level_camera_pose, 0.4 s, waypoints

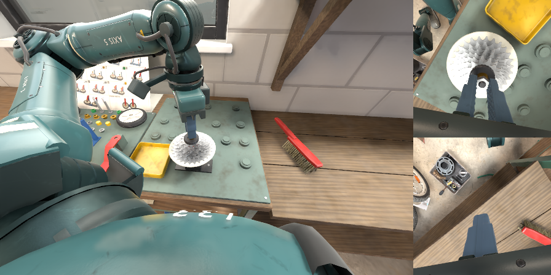R 405 197 49, 0 100 0, -84 0 55, 0. L -41 235 260, 0 100 0, -31 0 95, 16. Base. Head 33 45. Camera 392, 0 71 71, 100 0 0
R601549262500600500416500555000 L490559315500600500469500595016 B500500500 E500500

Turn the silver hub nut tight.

L490559315500600500474500597031 E499500
